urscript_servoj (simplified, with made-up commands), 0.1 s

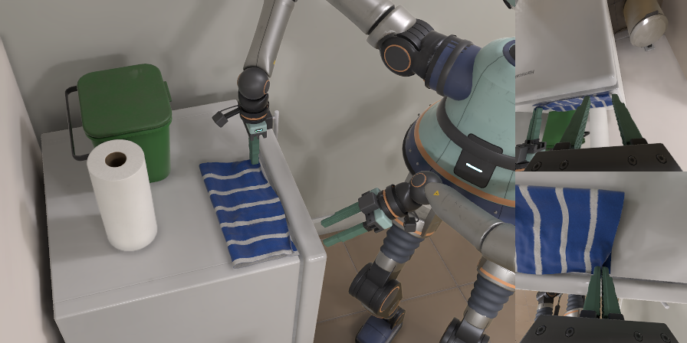R joints 0 114 -35 118 -80 49 50, 282 -459 31, 0 1 -100, -56 -83 -1, 2. L joints 80 -2 -111 108 18 -61 89, 359 -188 45, 52 -59 -62, 75 66 0, 40. Torso joints 351. Camera 1081 198 1113, -53 -42 -74, -64 77 1
right: servoj([-0.0021, 1.9934, -0.6022, 2.0517, -1.3911, 0.8620, 0.8768])
right: rq_move(248)
left: servoj([1.3903, -0.0355, -1.9457, 1.8880, 0.3121, -1.0637, 1.5450])
left: rq_move(128)
set_torso([0.351])

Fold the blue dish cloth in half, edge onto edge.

right: servoj([0.1058, 2.0047, -0.7473, 2.0302, -1.2704, 0.7724, 0.7162])
right: rq_move(255)
